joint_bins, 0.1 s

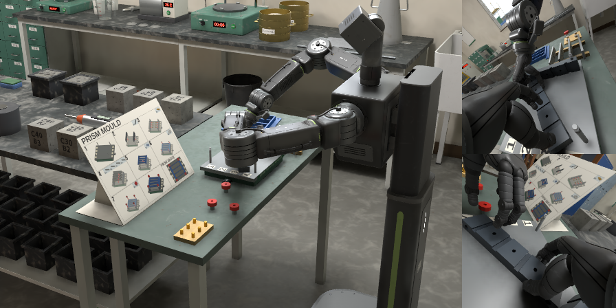R joints 104 29 -125 99 91 -23 31, 527 -19 857, -14 15 -98, 73 68 0, 33, tips 16 16 105, 19 63 105, 5 61 105, -8 36 47, -18 35 43. L joints 86 54 -95 118 84 -42 12, 458 80 897, -8 -14 -99, -57 82 -7, 50, tips 13 -8 104, 20 -71 105, 5 -70 105, -8 -34 55, -18 -33 49. Torso joints 655. Base. Camera -494 1892 1815, 44 -80 -41, -88 -48 -1

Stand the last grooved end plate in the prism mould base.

119 127 141 118 144 114 96 58 128 128 128 128 128 128 128 128 128 128 128 128 128 128 128 128 125 130 125 136 123 109 158 128 128 128 128 128 128 128 128 128 128 128 128 128 128 128 128 128 128 128
